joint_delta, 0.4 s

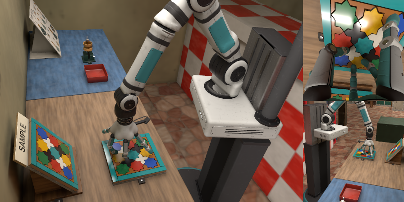R joints -21 31 124 0 25 -42, 456 153 43, 0 0 -100, 46 89 0, 45, tips 0 -31 146, 106 -34 135, 18 24 146, -18 25 146, -111 -36 130. Torso joints 718. Base. Camera 463 877 814, -11 -80 -58, -99 6 10

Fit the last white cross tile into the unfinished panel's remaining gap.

R493388541500571507533t500482500i504499496m511515500r489514500l498499498
